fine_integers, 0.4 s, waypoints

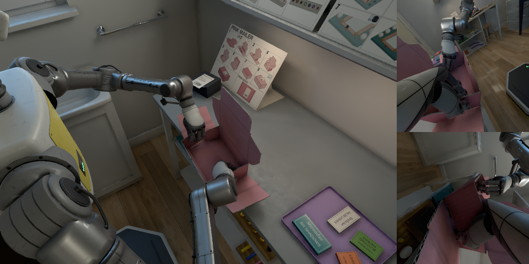R 565 -111 824, 68 1 -74, -1 100 0, 0, tips 17 40 133, 25 54 136, 3 53 134, -12 52 131. L 521 118 858, -8 0 -100, -3 100 0, 0, tips 17 -38 134, 24 -50 133, 5 -53 134, -12 -55 132. Base. Camera 212 -545 1637, 32 63 -71, 86 -51 -7
56466,-11081,82357,-119,23974,87,0,1694,4046,13349,2454,5358,13553,330,5264,13386,-1178,5173,13100,52063,11772,85794,437,-30612,-17,0,1654,-3813,13378,2388,-4993,13264,498,-5289,13364,-1193,-5510,13206,0,0,0

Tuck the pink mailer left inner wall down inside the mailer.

56570,-11222,81853,-52,24012,41,0,1896,7554,11548,1926,3172,12452,551,4311,12922,-1103,4627,12899,52890,11526,84667,-365,-29905,-134,0,2078,-7758,11366,2033,-3625,12511,551,-4437,12939,-1110,-4762,12872,10,7,0
